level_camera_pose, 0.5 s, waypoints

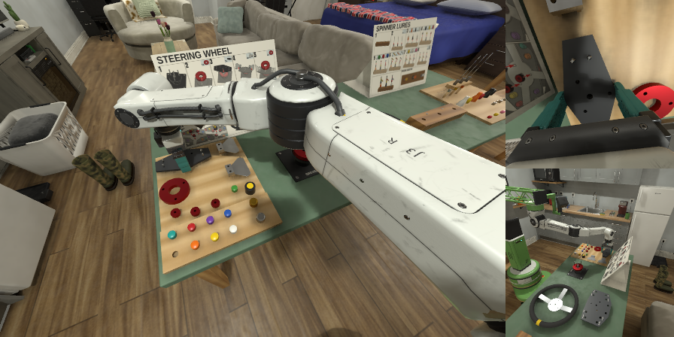R -234 422 383, 0 100 0, 39 0 -92, 87. Base. Camera 443, 0 78 63, 100 0 0
R442606346500600500539500408087 B500500500

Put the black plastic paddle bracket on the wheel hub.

R443599346500600500539500408077
